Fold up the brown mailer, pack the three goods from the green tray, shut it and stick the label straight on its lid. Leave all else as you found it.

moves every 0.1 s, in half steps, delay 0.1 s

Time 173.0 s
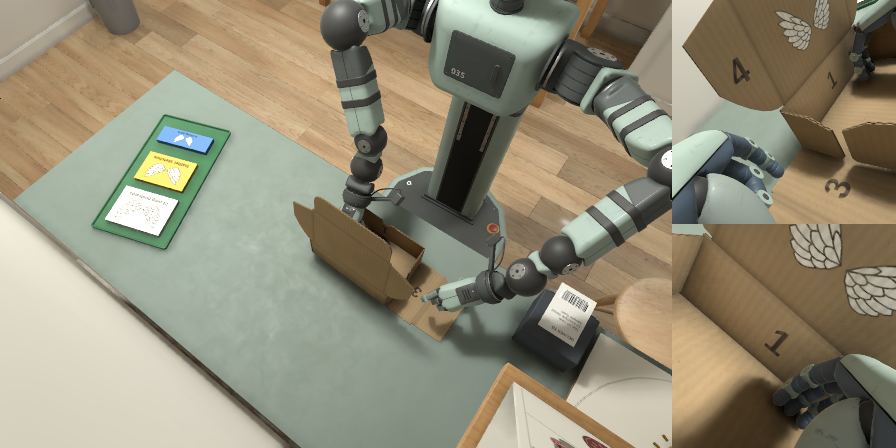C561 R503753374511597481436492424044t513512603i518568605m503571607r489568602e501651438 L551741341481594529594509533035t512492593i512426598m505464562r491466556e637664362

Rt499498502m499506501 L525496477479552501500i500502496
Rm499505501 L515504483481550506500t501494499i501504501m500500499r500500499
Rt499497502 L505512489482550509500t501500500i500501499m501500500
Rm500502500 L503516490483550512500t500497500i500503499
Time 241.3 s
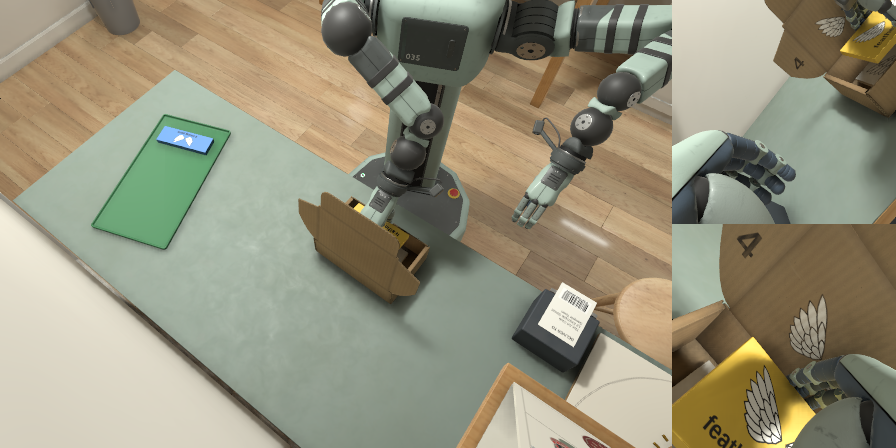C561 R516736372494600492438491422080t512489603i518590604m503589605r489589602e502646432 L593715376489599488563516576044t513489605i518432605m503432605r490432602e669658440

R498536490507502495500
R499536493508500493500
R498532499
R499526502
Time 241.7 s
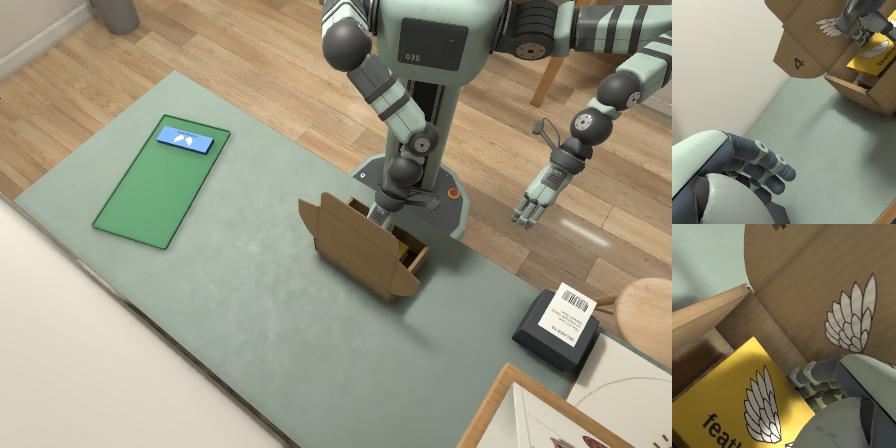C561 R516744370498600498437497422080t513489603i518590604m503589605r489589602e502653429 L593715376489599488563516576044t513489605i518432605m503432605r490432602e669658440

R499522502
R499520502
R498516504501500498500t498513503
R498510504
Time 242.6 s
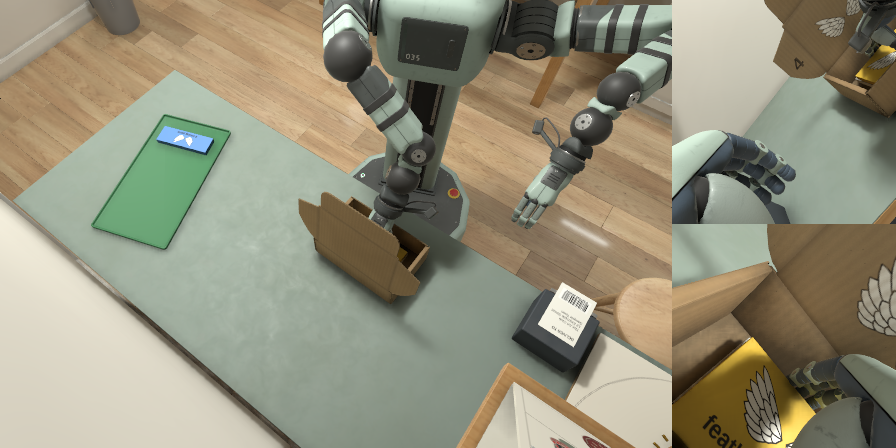C561 R516751370499600499437498422080t513489603i518590604m503589605r489589602e503658427 L593715376489599488563516576044t513489605i518432605m503432605r490432602e669658440

Rt500503501i500499501m500499500r500499500
Rt500499500i500501500m500501500r500501500
hold
Rt500500499i500500499m500501500r500501500
Rt500500499i500501499m500501499r500501499
Rt500498499i500502498m500502499r500502499
Rt500499499i500503497m500502499
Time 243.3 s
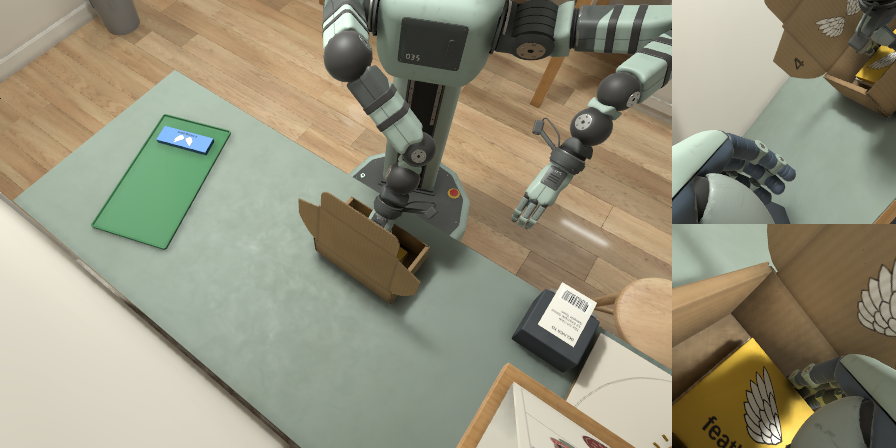C561 R516750370499600499437498422080t512485601i518591603m503591605r489591602e503658427 L593715376489599488563516576044t513489605i518432605m503432605r490432602e669658440

Rt500499499
hold
Rt500500501i500501500m500501499r500502499
Ri500499501
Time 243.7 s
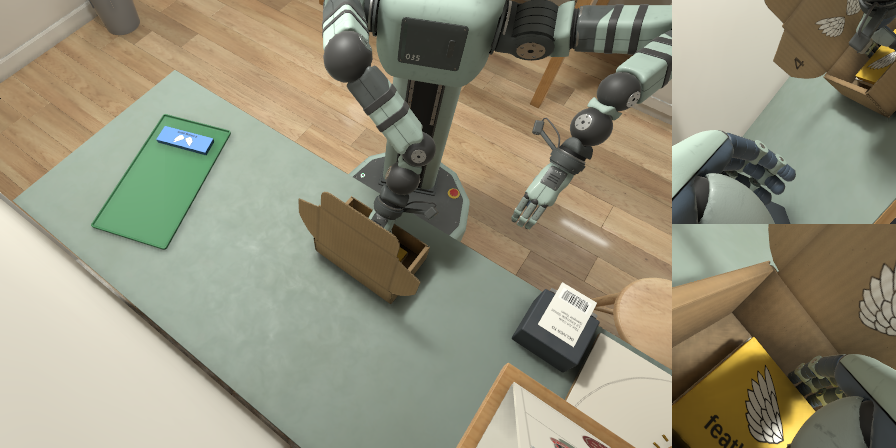C561 R517751370499600499437498422080t513485601i518594601m503592604r489592601e503658427 L593715376489599488563516576044t513489605i518432605m503432605r490432602e669658440

Rt500501500
Rt500501500m500501500
R498496504
R498488504
R498478504
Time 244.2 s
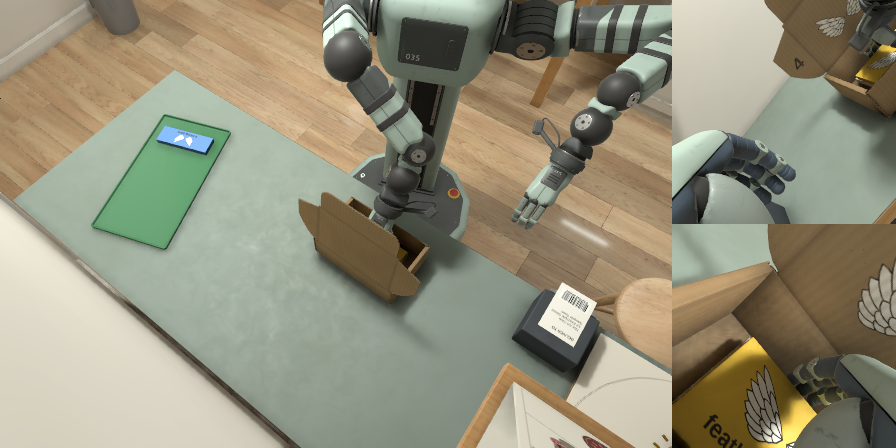C561 R516750370499600499437498422080t513486601i518593602m503594603r489594600e503658427 L593715376489599488563516576044t513489605i518432605m503432605r490432602e669658440

R497458505496500503500
R497440510493500505500
R498434517492500507500
R497436523490500506500
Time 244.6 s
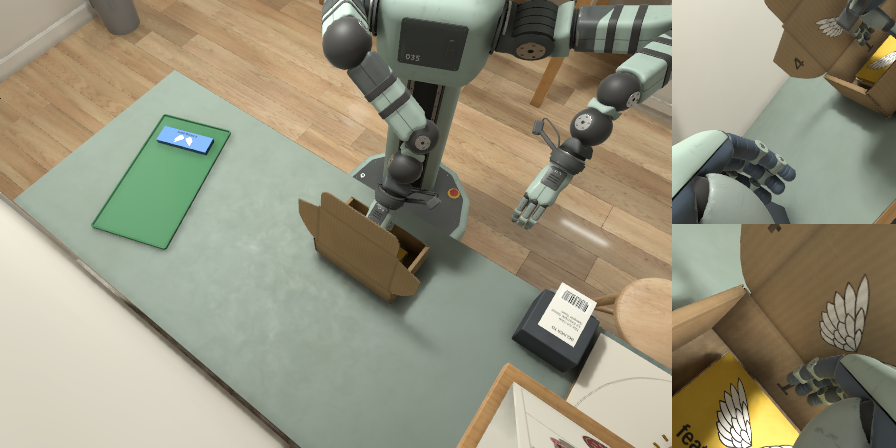C561 R516741371497600495437494422080t513486601i518593602m503594603r489594600e502652430 L593715376489599488563516576044t513489605i518432605m503432605r490432602e669658440

R489440530493500505500
R482446531e478464522
R485466522
hold
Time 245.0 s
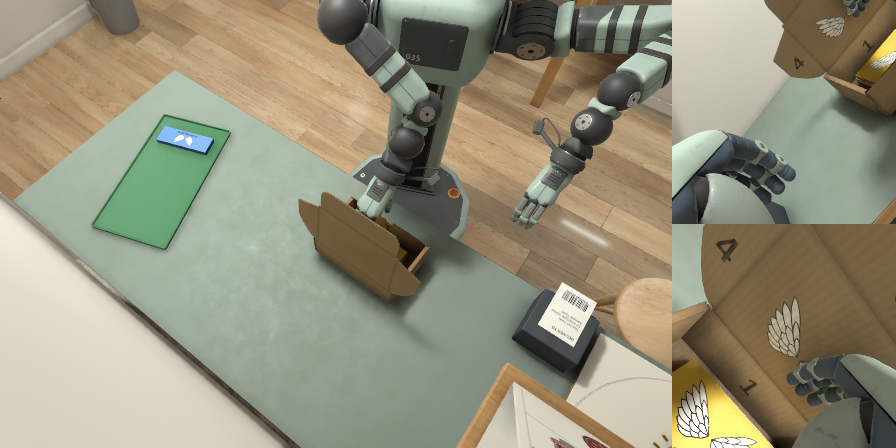C561 R514728376493599491438489423080t513486601i518593602m503594603r489594600e500642435 L593715376489599488563516576044t513489605i518432605m503432605r490432602e669658440

hold
hold
hold
hold
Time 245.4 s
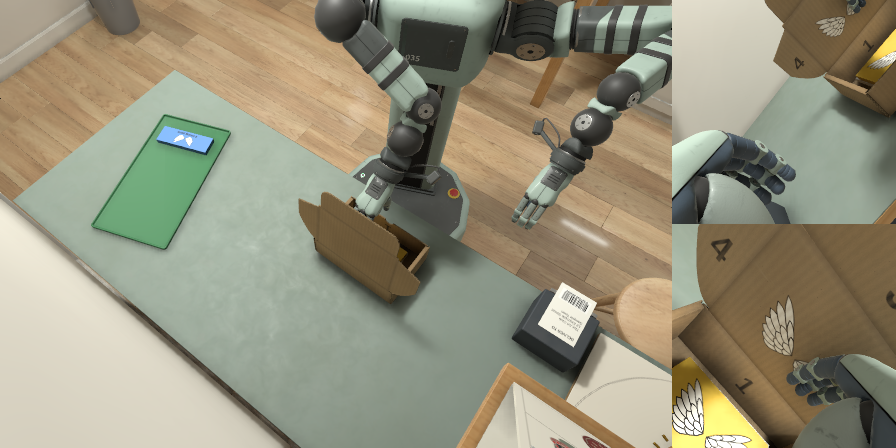C561 R514728376493599492438489422080t513486601i518593602m503594603r489594600e499641435 L593715376489599488563516576044t513489605i518432605m503432605r490432602e669658440

R496498504
R494498504
hold
R498500504
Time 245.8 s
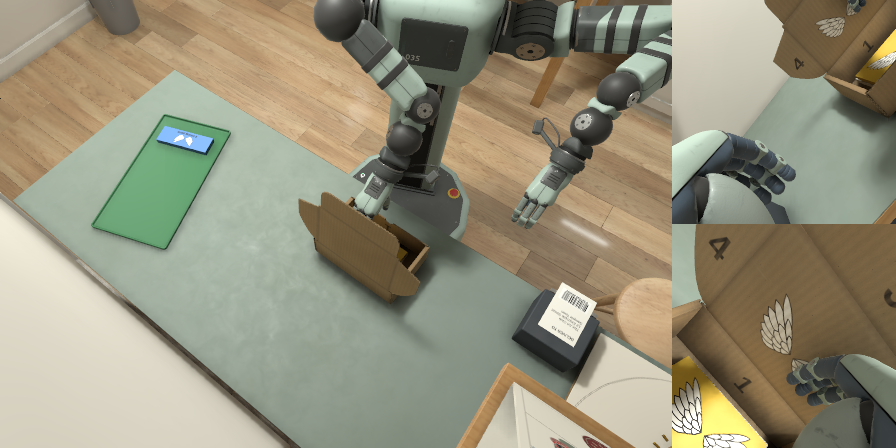C561 R514728377493599492438489423080t513486601i518593602m503594603r489594600e499641436 L593715376489599488563516576044t513489605i518432605m503432605r490432602e669658440

hold
hold
R451496536503500499500t500503502i500499501m500497502r500497502
R403492570504500496500t500506503i500496503m500493502r500493502
R381490586505500494500t500509503i500493504m500490502r500490502
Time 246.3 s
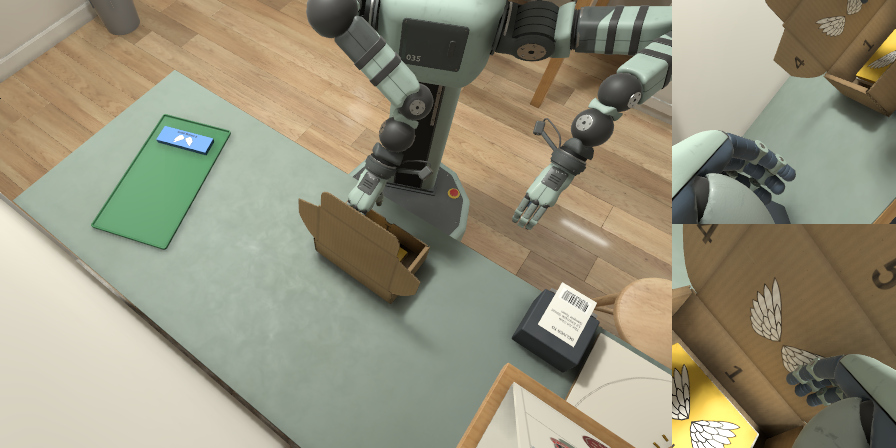C561 R507728382494600493438491422080t513487602i518592602m503592604r489593601e495640437 L593715376489599488563516576044t513489605i518432605m503432605r490432602e669658440

R379490587506500496500t500511502i500490503m500489501r500489500
R382490585506500496500t500509501i500489501m500489500r500490500e380488572
R382492580506498496500t500505500i500491500m500496500r500496500e370504587
R364494553505494498500t500504500m500496500r500496500e359528609
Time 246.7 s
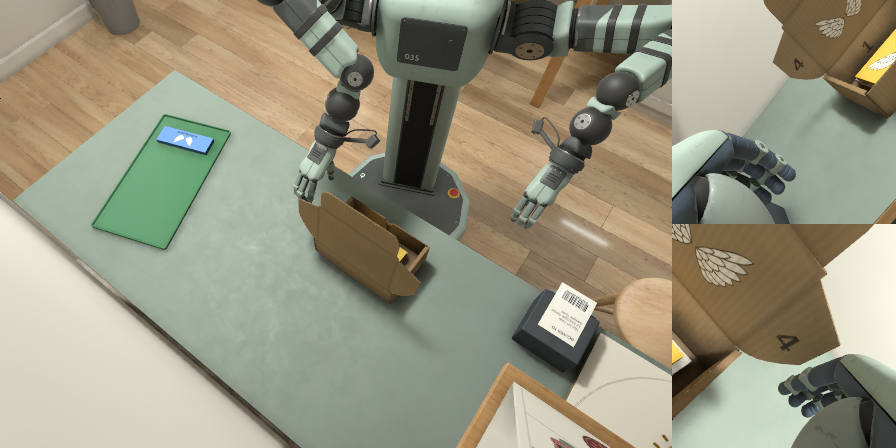C561 R483726401498600497438496422068t513499605i518579607m503579605r489579602e469634451 L592715376489599488563516576044t513489605i518432605m503432605r490432602e669658440

R341498528503490499500t500503500i500500499e356556629
R337500531501488498500t500501500i500501500m500499500e374578643
R353500545500488500500t500505500i500497500m500498499e400592647
R383502560501488503500t500499500i500499500m500500499e427602638
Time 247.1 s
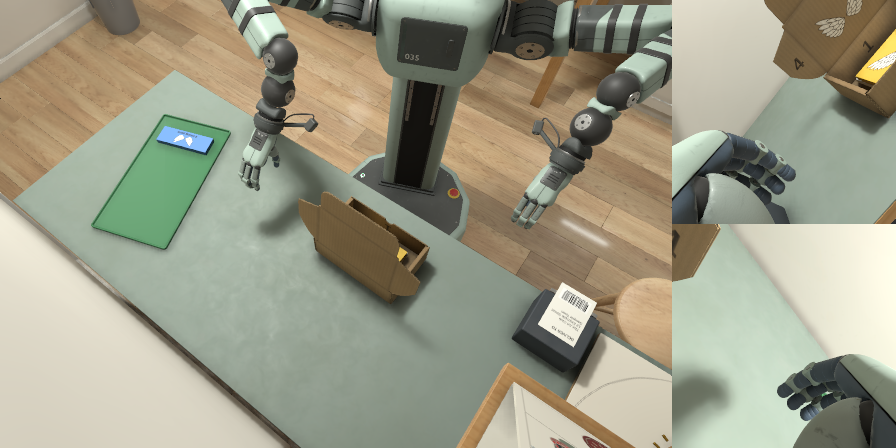C561 R451726409500600499444499417063t513502605i518577605m503577606r489577602e441644479 L592715376489599488563516576044t513489605i518432605m503432605r490432602e669658440

R415500567501488503500t500504500i500497500m500499500e453614617
R433500567502490501500t500499500i500501500e467638602
R453502555502492501500
R466504546502494501500
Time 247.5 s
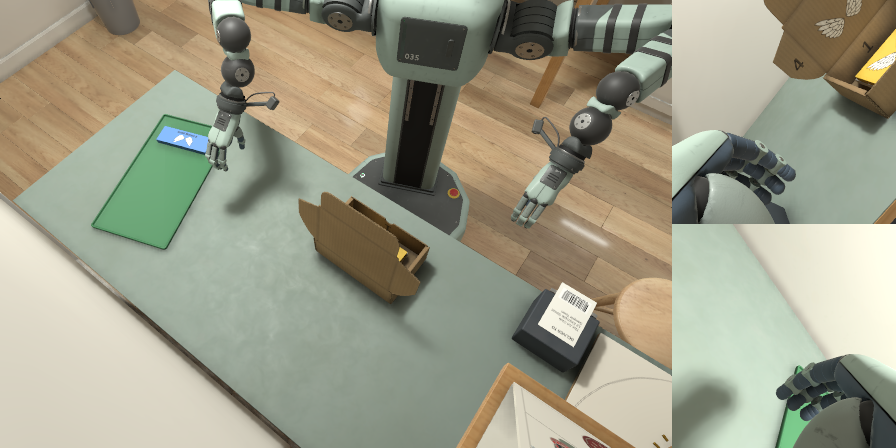C561 R434727423500600498451499413059t513504605i518575605m503576605r489577602e429670506 L592715376489599488563516576044t513489605i518432605m503432605r490432602e669658440

R473502540502494501500e505576529
R476502539502496501500e508542533
R477500542502496501500e510522538
R475498541500496500500e512520539
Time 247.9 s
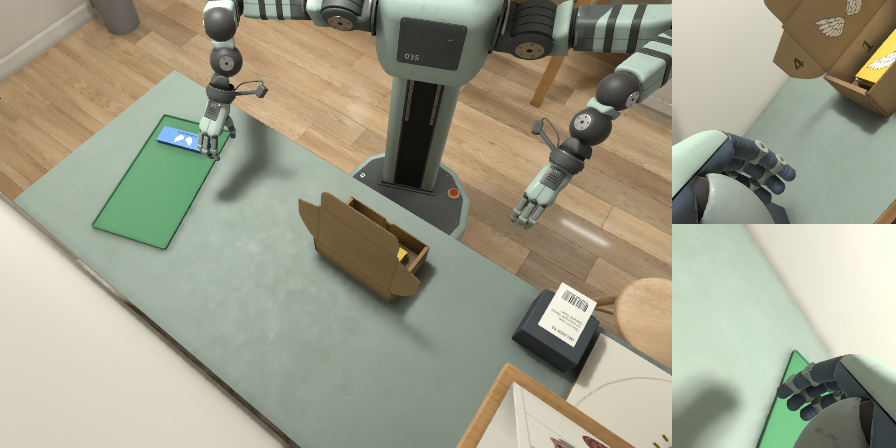C561 R428728431500600499454499411061t513503605i518576605m503576605r489577602e430689514 L592715376489599488563516576044t513489605i518432605m503432605r490432602e668658440

R455500560500492500500e520526554
R426502586500488500500e531534573
R404502600500486500500e533514574
R395502595500484500500e526490560
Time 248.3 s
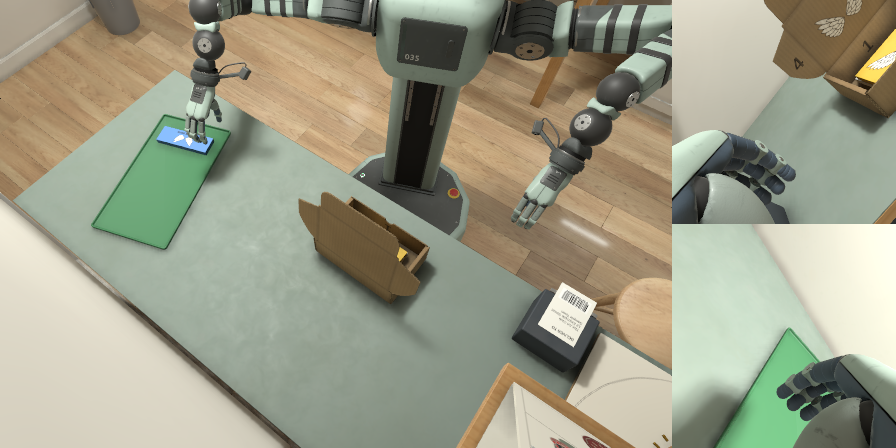C561 R416728447500600499460500408061t513503605i518576605m503576605r489577602e435696526 L592715376489599488563516576044t513489605i518432605m503432605r490432602e669658440

R406526574500486500500e518472545
R423556551501490503500e514476531
R451552532501494503500e507484517
R482524513e504498506
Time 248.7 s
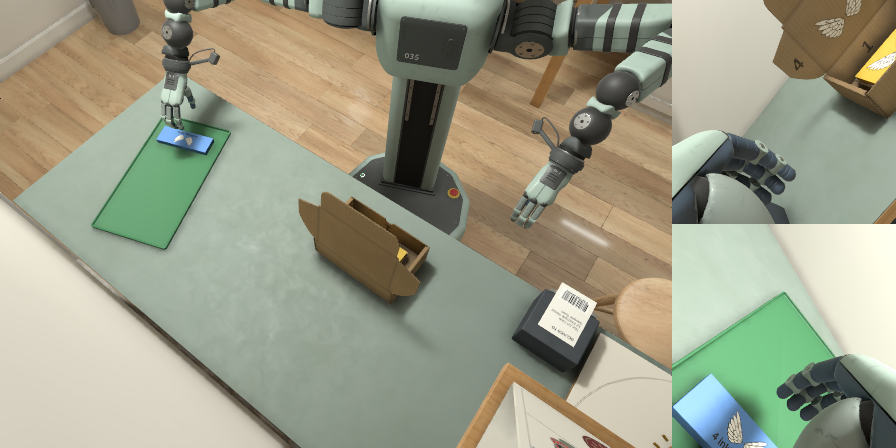C561 R397736462500600500468500405061t513503605i518576605m503576605r489577602e440692536 L592715376489599488563516576044t513489605i518432605m503432605r490432602e668658440

R500504504
hold
hold
hold
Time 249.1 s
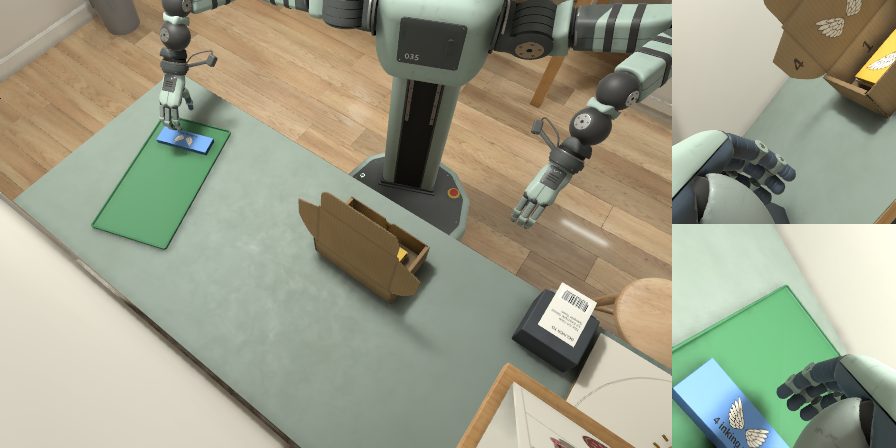C561 R396737463500600500469500405061t513503605i518576605m503576605r489577602e440692537 L592715376489599488563516576044t513489605i518432605m503432605r490432602e668658440

hold
R505498498
hold
hold
hold
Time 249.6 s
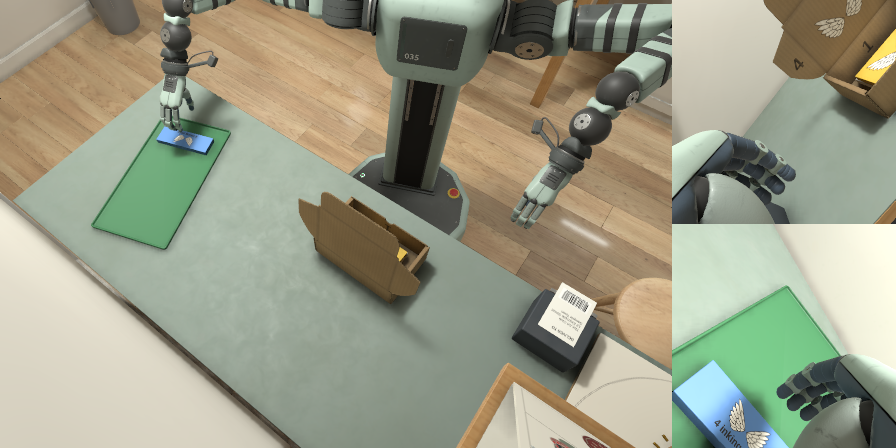C561 R397737462500600500469500405061t513503605i518576605m503576605r489577602e440692537 L592715376489599488563516576044t513489605i518432605m503432605r490432602e668658440

R497528483
R491556469500502500500
R493566474
R496560489
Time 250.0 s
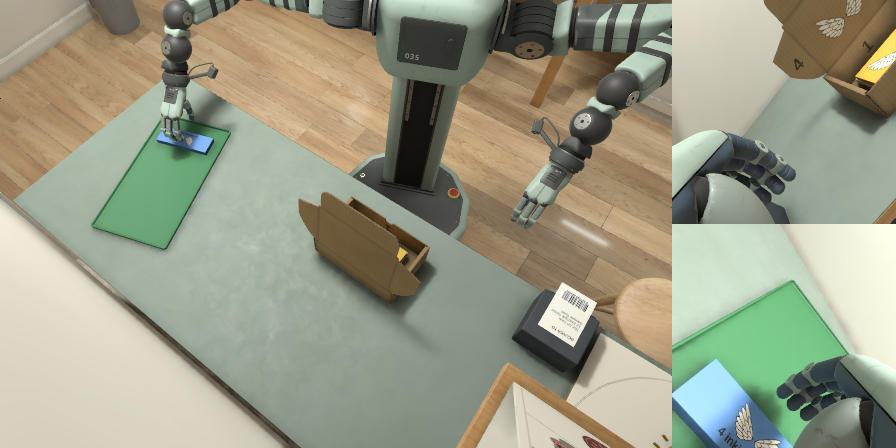C561 R395745458500600500468500405061t513503605i518576605m503576605r489577602e439692535 L592715376489599488563516576044t513489605i518432605m503432605r490432602e668658440

R500542500
R503526504
hold
R502502501
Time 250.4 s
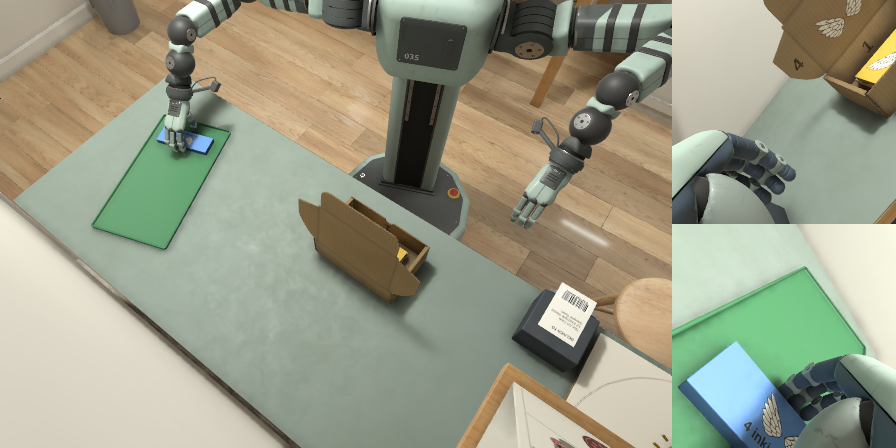C561 R395754458500600500468500405061t513503605i518576605m503576605r489577602e439693535 L592715376489599488563516576044t513489605i518432605m503432605r490432602e668658440

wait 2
Ri500499500m500498500r500498500
Rt500504500i500495500m500495500r500494500
Rt500507500i500492500m500491500r500491500
Rt500510500i500490500m500495500r500495500
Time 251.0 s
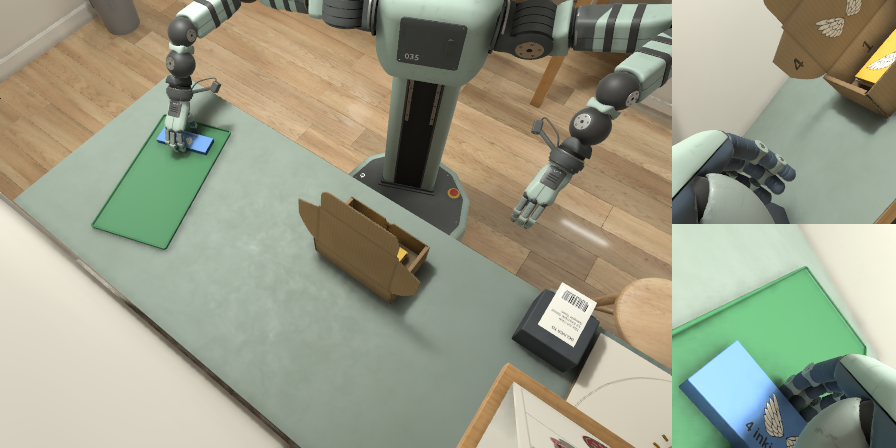C561 R395754457500600500468500405056t513504605i518573605m503573605r489573602e439693534 L592715376489599488563516576044t513489605i518432605m503432605r490432602e668658440

Rt500509500i500496500m500495500r500495500
Rt500499500m500498500r500496500
Rt500503500i500498500r500494500
Rt500508499i500494499m500498499r500499500
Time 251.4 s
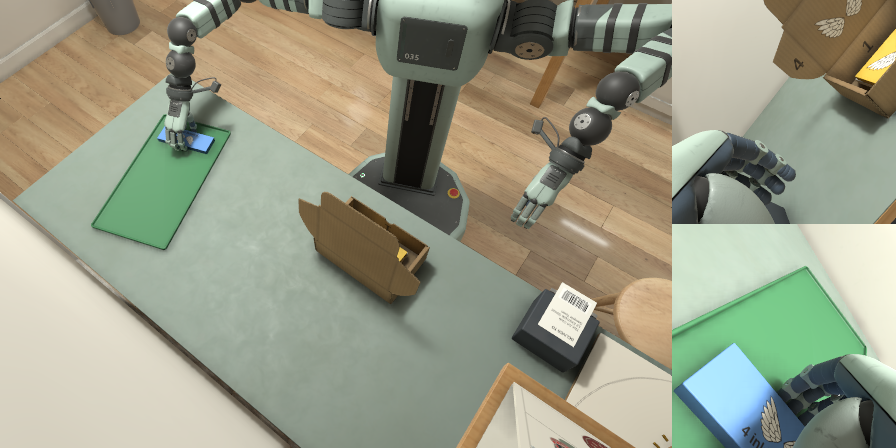C561 R395754457500600500468500405048t513507605i518568606m503568605r489567602e439693534 L592715376489599488563516576044t513489605i518432605m503432605r490432602e668658440

Rt500514499i500493499m500497499r500499500
Ri500495499
Rt500514498i500493499m500495499
hold
hold
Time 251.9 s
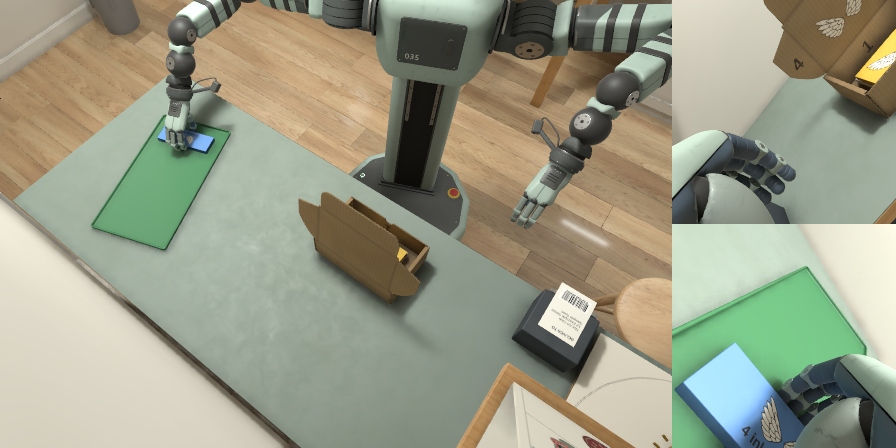C561 R395754457500600500468500405045t513509605i518567605m503567605r489567602e439693534 L592715376489599488563516576044t513489605i518432605m503432605r490432602e668658440

Rt500513499
hold
hold
R502486501
R504468502
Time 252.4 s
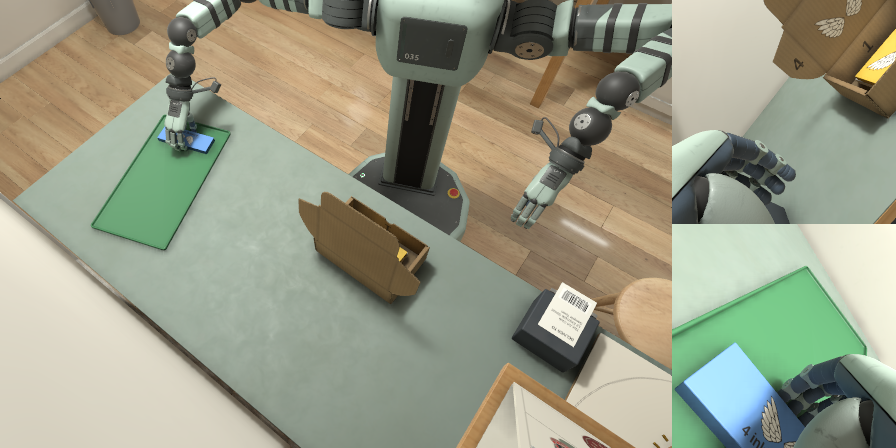C561 R395753457500600500468500405045t513509605i518567605m503567605r489567602e439693534 L592715376489599488563516576044t513489605i518432605m503432605r490432602e668658440

R509438500
R517414497
R529408490500502500500
R543414481500504500500
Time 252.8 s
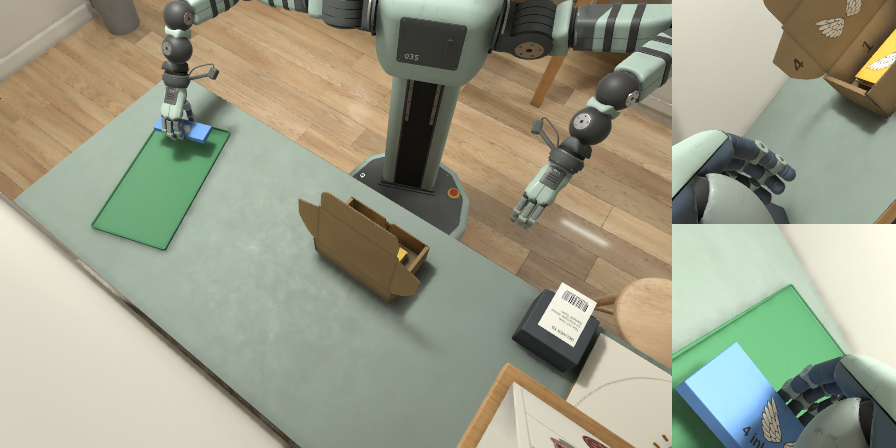C561 R397739457500600499468500405045t513509605i518567605m503567605r489567602e439691535 L592715376490599488563516576044t513489605i518432605m503432605r490432602e668658440

R570438459500508500500
R595468440500514500500
R607484424500516500500
R604492415500516500500
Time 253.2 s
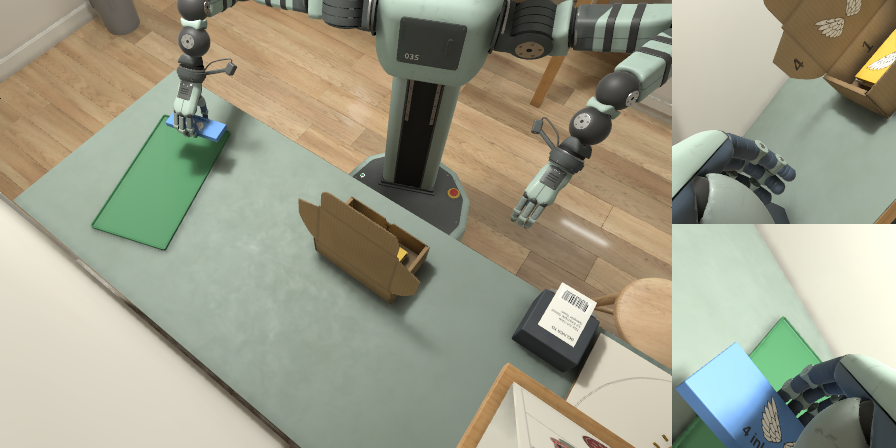C561 R413728446499600500461499408045t513509605i518567605m503567605r489567602e437689531 L592715376490599488563516576044t513489605i518432605m503432605r490432602e668658440

R598496406498516499500
R593498397498516499500
R593498399498516499500
R597498403498516499500
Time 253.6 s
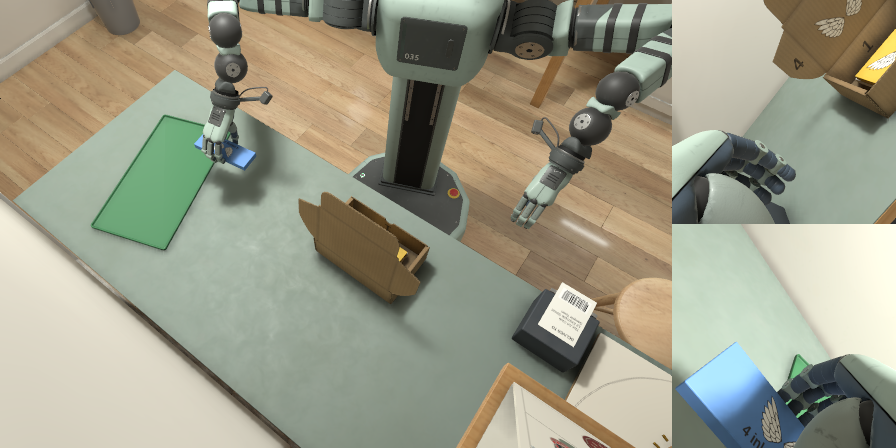C561 R433728424499600499451499413045t513509605i518567605m503567605r489567602e429681512 L592715376490599488563516576044t513489605i518432605m503432605r490432602e668658440

R607496415498516499500e520428342
R616494428498516499500e545408346
R626494457497514501500e575390358
R636498482497512501500e604382371
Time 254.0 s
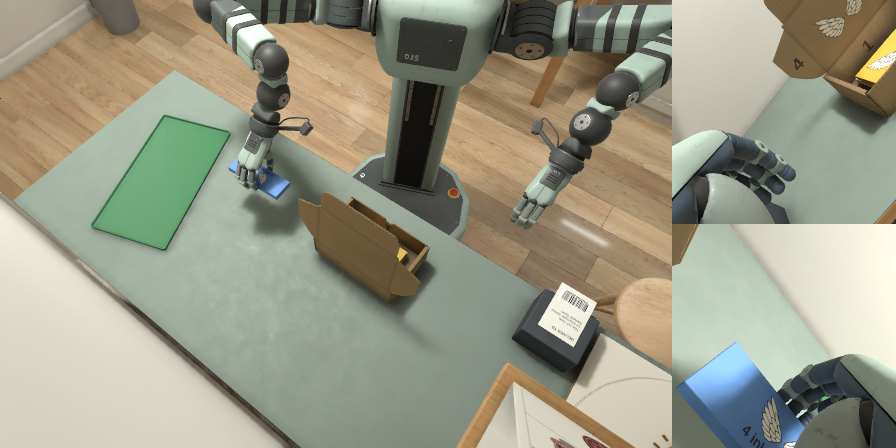C561 R455728406499600499441498419045t513509605i518567605m503567605r489567602e432665479 L592715376490599488563516576044t513489605i518432605m503432605r490432602e669658440

R625502482497508501500e620396388
R605504467497504501500e629420406
R591506451497502501500e628442423
R587506442496500503500e629458437
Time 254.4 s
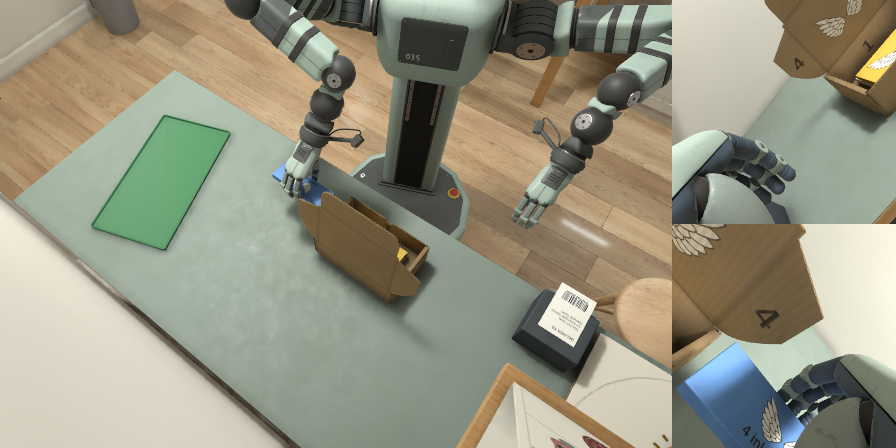C561 R480728399497600497437496422045t513509605i518567605m503567605r489567602e456643454 L593715376489599488563516576044t513489605i518432605m503432605r490432602e669658440

R585506441495498502500e613484447
R584504443e595508451
R583506445497500501500e586520453
R582508442496500503500e586528458
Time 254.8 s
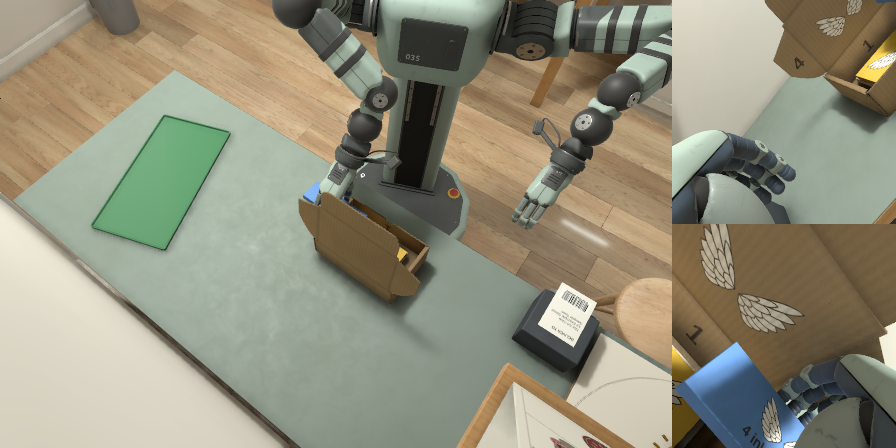C561 R498730385495600494437493422045t513509605i518567605m503567605r489567602e480638441 L593715376489599488563516576044t513489605i518432605m503432605r490432602e669658440

R582506442495500502500e585532464
R580504446495498502500e583534472
R553502466
hold
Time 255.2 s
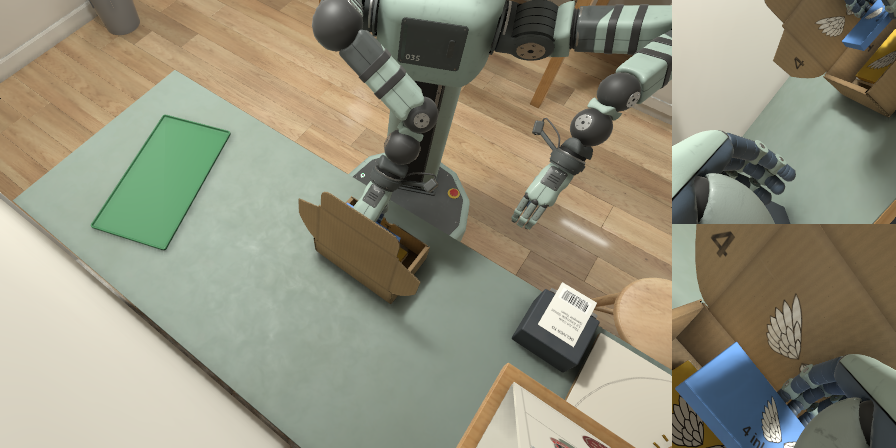C561 R514731372493599492438489422045t513509605i518567605m503567605r489567602e498644433 L593715376489599488563516576044t513489605i518432605m503432605r490432602e669658440

hold
hold
hold
hold
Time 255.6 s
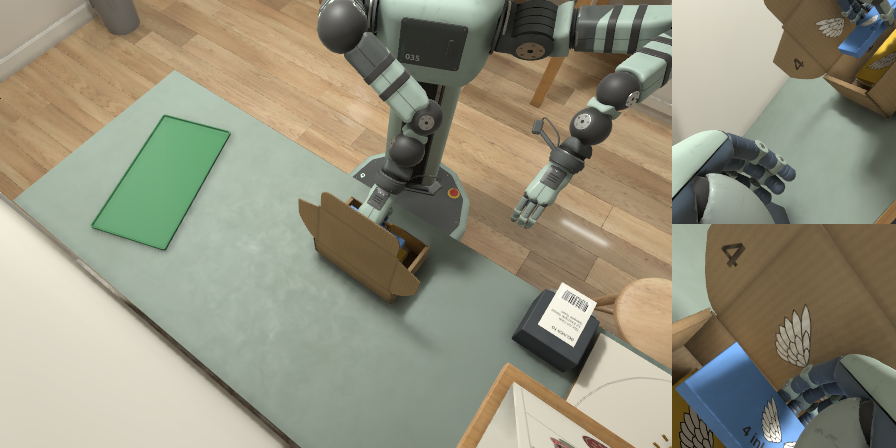C561 R515731372494599491438489422045t513509605i518567605m503567605r489567602e500645433 L592715376489599488563516576044t513489605i518432605m503432605r490432602e668658440

hold
R496498503
Rt499513499m500496500r501498499
R496498504500502500500
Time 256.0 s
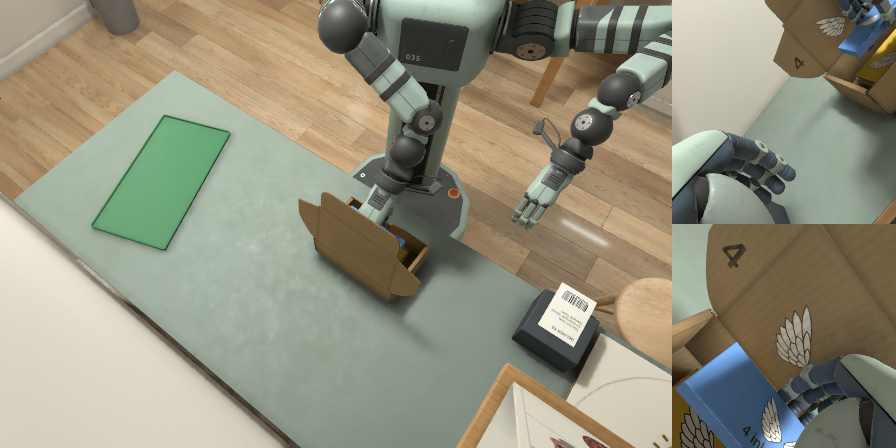C561 R515731372493599491438489422045t513509605i518567605m503567605r489567602e500645433 L593715376489599488563516576044t513489605i518432605m503432605r490432602e669658440

hold
hold
R503514495504500497500
R504530488508500493500
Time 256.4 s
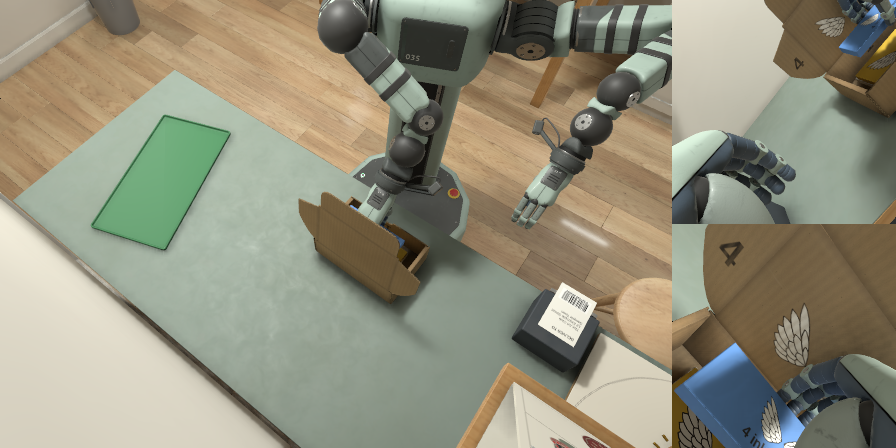C561 R515731372493599492437490423045t512509605i518567605m503567605r490567602e500645433 L593715376489599488563516576044t513489605i518432605m503432605r490432602e669658440

R502538487510500494500
R499536493507500495500
R501536498505500494500
R499536502504500496500
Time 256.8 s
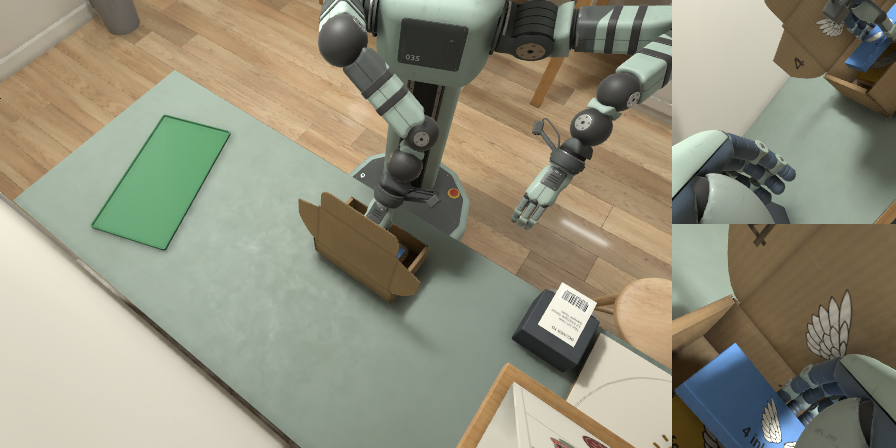C561 R516740369498600498437497422045t512509605i518567605m503567605r490567602e501651430 L593715376489599488563516576044t513489605i518432605m503432605r490432602e669658440

R497530501
R499522502
R499514502
R498512504
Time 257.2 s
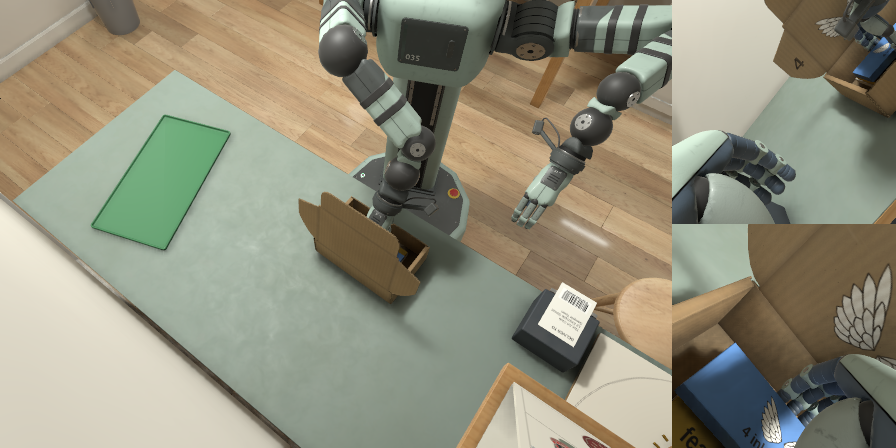C561 R516746369499600500437499422045t512509605i518567605m503567605r490567602e500655428 L593715376489599488563516576044t513489605i518432605m503432605r490432602e669658440

hold
hold
hold
Rt501514499r500499500
Rt501510499i500495500m500497500
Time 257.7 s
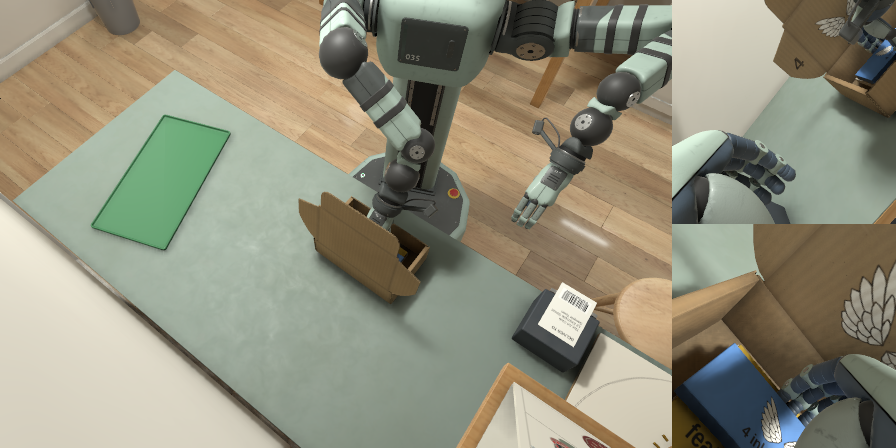C561 R516747369499600500437499422045t512509605i518567605m503567605r490567602e501656428 L593715376489599488563516576044t513489605i518432605m503432605r490432602e669658440

Rt500503500i500498500m500499500
Rt500499500i500501500m500501500r500501500
hold
Rt500499500i500501500m500501500
Ri500501500m500501500r500501500
Rt500497500i500503500m500503500r500503500
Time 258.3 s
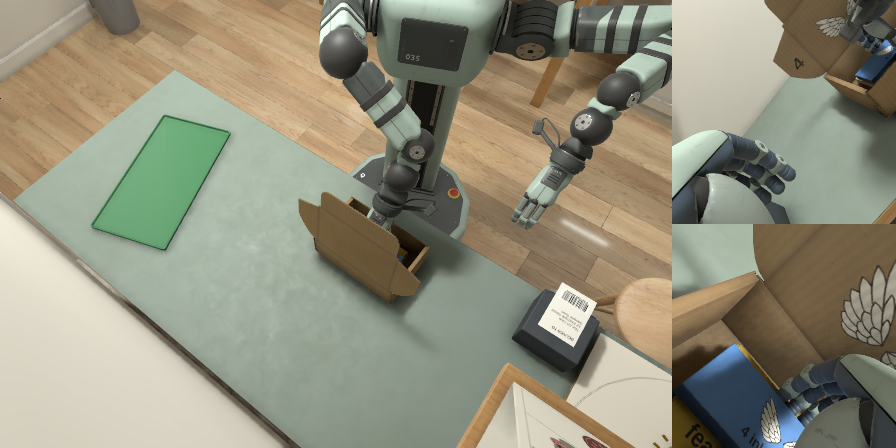C561 R516747369499600500437499422049t513507605i518568605m503568606r490568602e501656428 L593715376489599488563516576044t513489605i518432605m503432605r490432602e669658440

Rt500494500i500507500m500507500r500507500
Rt500496500r500507500
Rt500498500
hold
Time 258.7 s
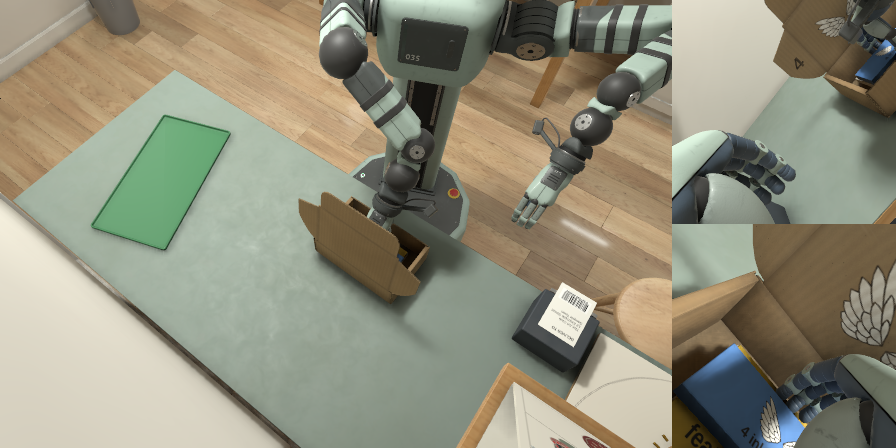C561 R516747369499600500437499422060t513502605i518575605m503575606r490575602e501656428 L593715376489599488563516576044t513489605i518432605m503432605r490432602e669658440

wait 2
R499490502
R499478502
R498460504497500501500t500501500
R498448508496500503500
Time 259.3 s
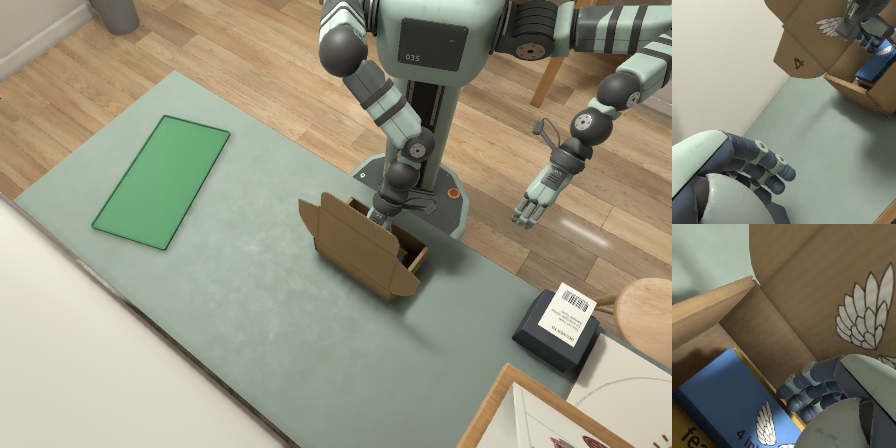C561 R516745369499600500437499422060t513502605i518575605m503575606r490576602e501655428 L593715376489599488563516576044t513489605i518432605m503432605r490432602e669658440

R496444518493500505500
R493448528492500507500
R489452535492500507500
R489456537493500505500
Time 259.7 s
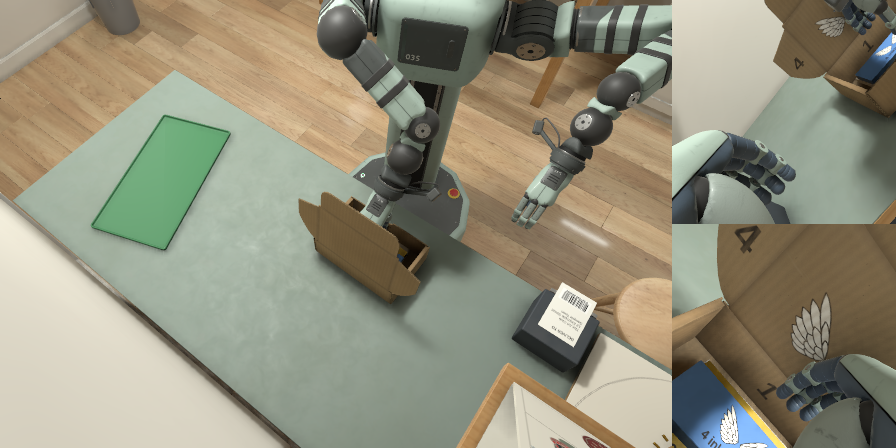C561 R515734372496600495437494422060t513503605i518575605m503575606r490576602e500647432 L593715376489599488563516576044t513489605i518432605m503432605r490432602e669658440

R492472525
hold
R499500502500500500500
hold
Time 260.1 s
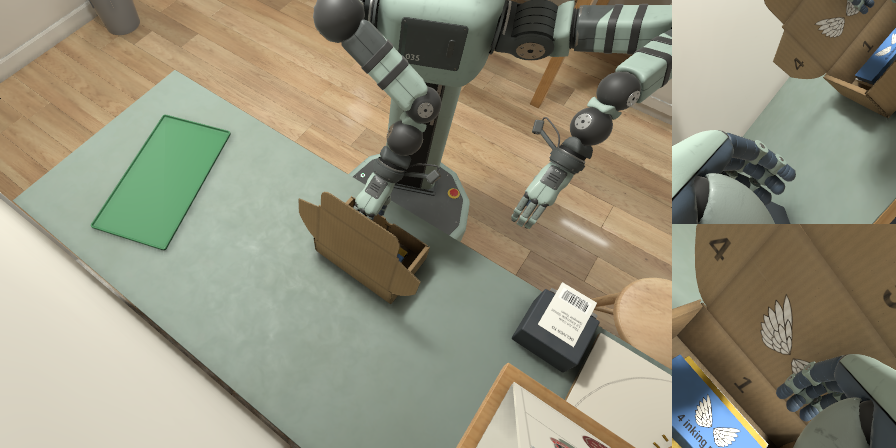C561 R514728377493599492437490423060t513503605i518575605m503575606r490576602e499641435 L593715376489599488563516576044t513489605i518432605m503432605r490432602e669658440

R499494511 L495498502498504499500t500502500i500499500m500498500r500498500
R504462546500498500500e503458530 L473492500490524497500t500505500i500495500m500495500r500495500e496508485
R506430579499492502500e508418564 L450484498482546496500t500508500i500492500m500492500r500492500e491510473
R494434575496474509500e490420569 L439482497479558497500m500494500e481498466
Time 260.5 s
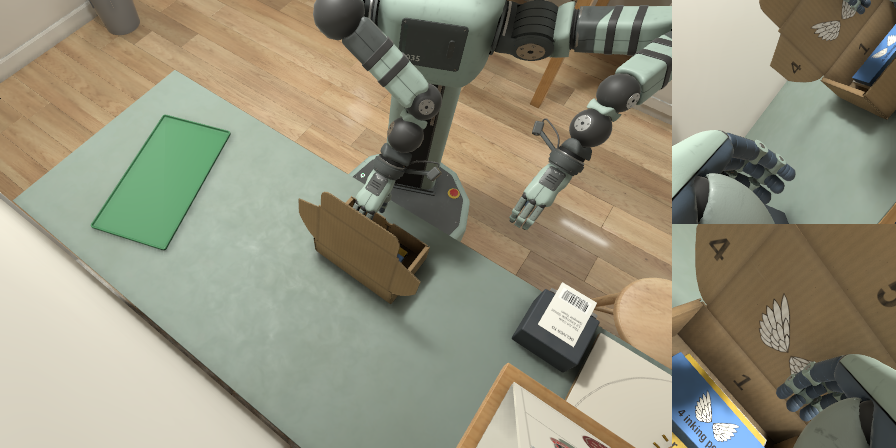C561 R515725380494599492438490422060t513503605i518575605m503575606r490576602e499638438 L590715375489598486568517571047t513490605i518431605m503430605r490430602e668659439

R482460549494454513500 L437482496478560496500e473480464
R475480528495444515500 L436484493479560494500e465470463
R471486517495442515500 L436486490479560494500e460470460
R472488515495442515500 L437484491478560496500e455468460
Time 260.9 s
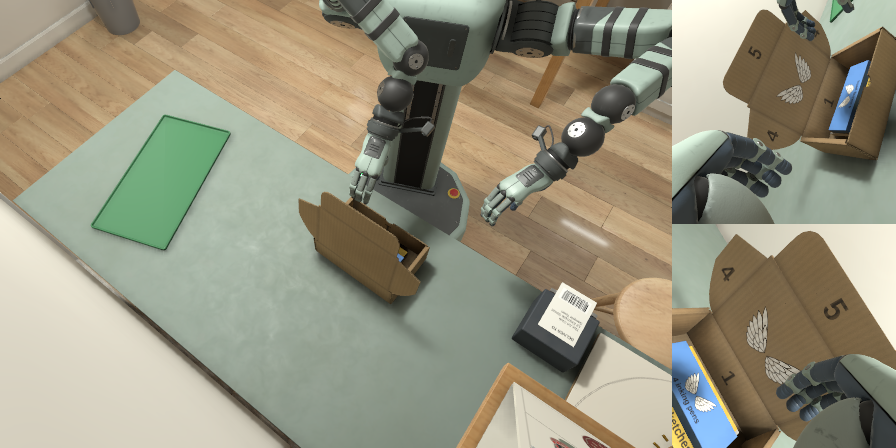C561 R513715392488598485464482408060t513503605i518575605m503575606r490576602e492625450 L578711374485596477592522532060t513497605i518424605m503425605r489424602e663655432

R474486516494442517500 L441484493478558496500
R475486519492442516500 L442482496479558497500
R473486518493442514500 L440482495479558497500
R472488515495442515500 L438484494479560494500
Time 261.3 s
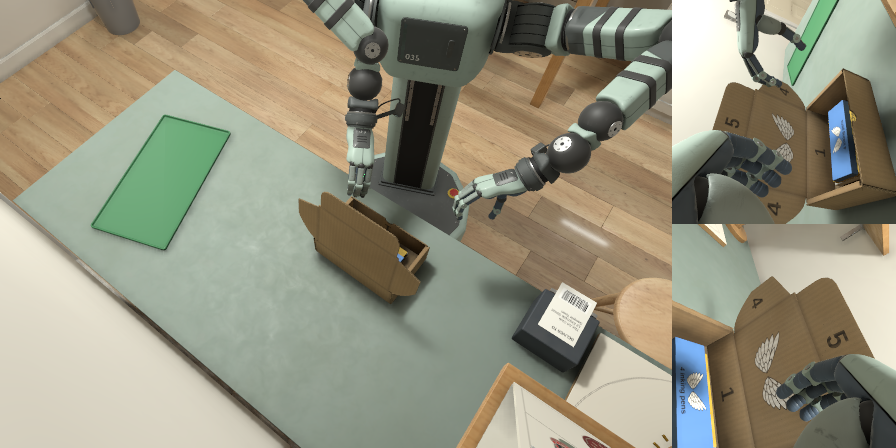C561 R507712394485596475508476403060t513503605i518575605m503575606r490576602e472626459 L564708372476593471597521486060t513497605i518424605m503425605r489424602e652649423

R471488514494440517500 L436486493479560494500
R470488516494440517500 L439484492478558496500
R471486517492442516500 L442484491478558496500
R474486516492440516500 L443482494479558494500
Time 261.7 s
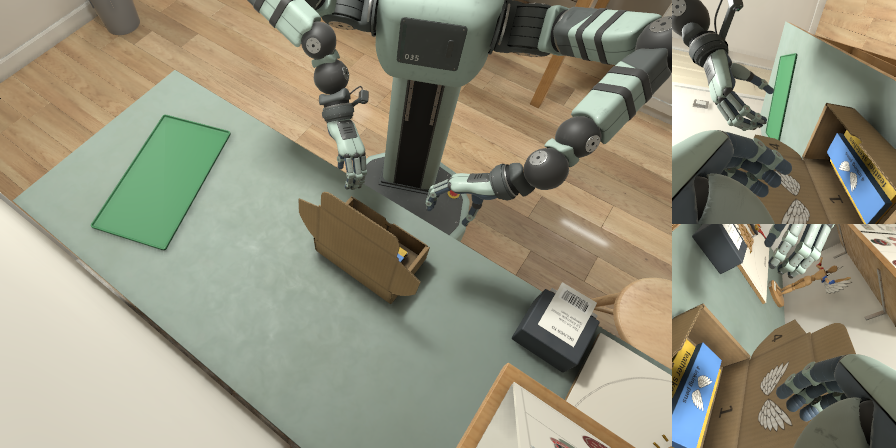C561 R501710397488593465550476417060t513503605i518575605m503575606r490576602e447638474 L551705370466589469581512443060t513497605i518424605m503425605r489424602e636644415

R474486516494440517500 L447484494480554495500
R472486515493440519500e467546539 L466490497487534498500
R472488515491442518500e476536531 L489498499496512500500
R476488517494442517500
